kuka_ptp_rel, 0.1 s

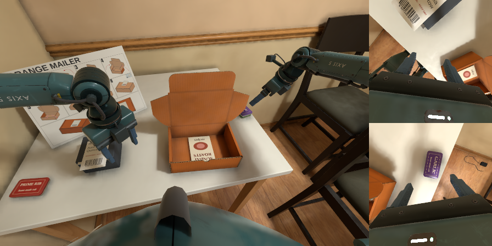R joints 95 45 -113 57 -61 56 -39, 635 -346 125, 30 28 -91, 67 -74 0, 94. L joints 99 46 -104 120 -89 81 -59, 383 160 147, 1 0 -100, 74 -68 1, 70. Torso joints 397. Base. Head -3 46. Camera 110 -4 526, 70 -4 -72, -5 -100 0

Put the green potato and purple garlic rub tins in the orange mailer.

R: PTP_REL {A1 -0.17, A2 -2.09, A3 -1.39, A4 -0.60, A5 -1.56, A6 -3.30, A7 7.82}
R: GRIP(91.9)
